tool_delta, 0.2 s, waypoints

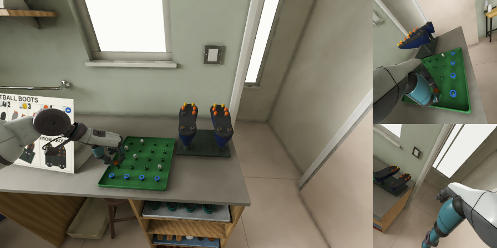R 449 45 202, 0 100 0, 5 0 100, 119, tips 21 -14 152, 30 130 154, 6 130 155. L -288 470 390, 1 100 1, -90 2 -43, 1, tips 21 -42 153, 24 -72 155, 9 -55 80. Base. Head 3 36. Camera 514, 0 59 81, 100 0 0

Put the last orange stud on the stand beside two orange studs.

R500500500t500500500i500500500 L498489475500500500499t502484495i503517494m500500500 B500500500
